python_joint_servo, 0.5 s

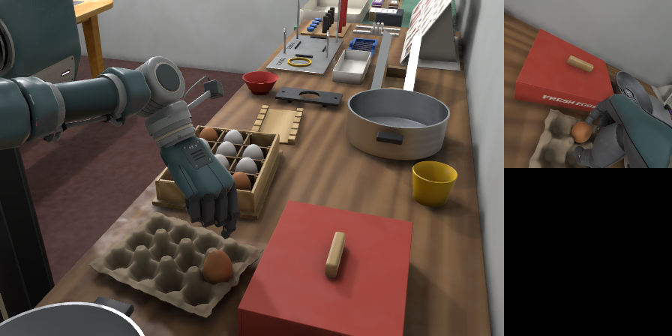R joints 100 51 -106 125 -125 87 -75, 497 -153 99, -1 2 -100, 90 -45 -2, 26, tips 15 19 124, 16 74 125, 6 44 74, -10 41 66, -21 39 59. Torso joints 661. Base. Camera 751 -740 566, -27 82 -50, 95 31 0
arm.servo_j([1.744, 0.885, -1.855, 2.184, -2.190, 1.516, -1.316])
arm.gripper.move(0.026)
arm.move_thumb(0.015, 0.019, 0.124)
arm.move_index(0.016, 0.074, 0.125)
arm.move_middle(0.006, 0.044, 0.074)
arm.move_ring(-0.010, 0.041, 0.066)
arm.move_little(-0.021, 0.039, 0.059)
torso.move(0.661)
base.move(0.000, 0.000, 0.000)

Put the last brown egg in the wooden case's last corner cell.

arm.servo_j([1.712, 0.892, -1.873, 2.121, -2.223, 1.557, -1.235])
arm.move_index(0.015, 0.074, 0.125)
